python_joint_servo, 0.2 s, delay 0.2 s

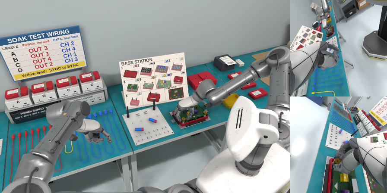R joints 99 77 -121 128 69 -17 23, 552 -217 52, 0 -1 -100, 53 85 -1, 26, tips 15 30 134, 26 72 136, 7 72 135, -11 44 71. L joints 114 91 -103 117 134 -64 -49, 512 322 231, 0 14 -99, -6 99 14, 0, tips 27 -85 102, 31 -119 131, 6 -44 70, -11 -41 63. Torso joints 624. Base. Camera -113 455 998, 65 -40 -65, -54 -84 -1
right.servo_j([1.722, 1.337, -2.114, 2.238, 1.199, -0.300, 0.397])
right.gripper.move(0.026)
right.move_thumb(0.015, 0.030, 0.134)
right.move_index(0.026, 0.072, 0.136)
right.move_middle(0.007, 0.072, 0.135)
right.move_ring(-0.011, 0.044, 0.071)
left.servo_j([1.995, 1.589, -1.800, 2.048, 2.339, -1.108, -0.859])
left.gripper.move(0.000)
left.move_thumb(0.027, -0.085, 0.102)
left.move_index(0.031, -0.119, 0.131)
left.move_middle(0.006, -0.044, 0.070)
left.move_ring(-0.011, -0.041, 0.063)
torso.move(0.624)
base.move(0.000, 0.000, 0.000)

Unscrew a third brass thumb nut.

right.servo_j([1.401, 1.376, -1.798, 2.337, 0.637, -0.695, 1.199])
right.move_thumb(0.015, 0.029, 0.134)
right.move_middle(0.007, 0.072, 0.136)
right.move_ring(-0.011, 0.043, 0.070)
left.servo_j([1.994, 1.589, -1.801, 2.049, 2.337, -1.106, -0.859])
left.move_thumb(0.027, -0.085, 0.103)
left.move_middle(0.006, -0.043, 0.070)
left.move_ring(-0.010, -0.040, 0.064)
torso.move(0.625)
